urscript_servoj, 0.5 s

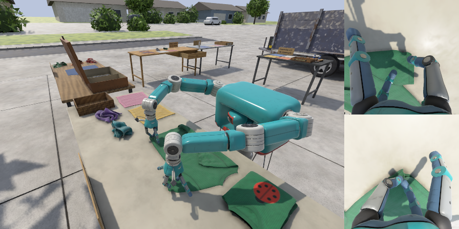R joints 99 47 -90 68 -75 81 32, 593 -227 32, 0 0 -100, -99 -13 0, 0, tips 0 -5 125, 75 0 122, 0 6 124, -75 0 122. L joints 103 23 -96 34 -67 85 47, 637 140 36, -1 0 -100, 95 30 -1, 35, tips 0 25 122, 94 0 111, 0 -24 124, -96 0 109. Torso joints 298. Base. Camera 861 562 640, -40 -78 -49, -89 46 -1
servoj([1.7198, 0.8194, -1.5756, 1.1861, -1.3044, 1.4111, 0.5571]) # right
rq_move(255) # right
set_thumb([0.000, -0.005, 0.125]) # right
set_index([0.075, 0.000, 0.122]) # right
set_middle([0.000, 0.006, 0.124]) # right
set_ring([-0.075, 0.000, 0.122]) # right
servoj([1.7905, 0.4038, -1.6728, 0.6012, -1.1654, 1.4765, 0.8232]) # left
rq_move(183) # left
set_thumb([0.000, 0.025, 0.122]) # left
set_index([0.094, 0.000, 0.111]) # left
set_middle([0.000, -0.024, 0.124]) # left
set_ring([-0.096, 0.000, 0.109]) # left
set_torso([0.298])
set_base([0.000, 0.000, 0.0000])

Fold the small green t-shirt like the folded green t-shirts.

set_thumb([0.000, 0.031, 0.089]) # right
set_index([0.076, 0.000, 0.121]) # right
set_middle([0.000, -0.038, 0.070]) # right
servoj([1.7785, 0.4045, -1.6759, 0.6114, -1.1701, 1.4609, 0.8279]) # left
rq_move(187) # left
set_thumb([0.000, 0.023, 0.123]) # left
set_index([0.096, 0.000, 0.108]) # left
set_middle([0.000, -0.023, 0.124]) # left
set_base([0.000, 0.000, 0.0001])
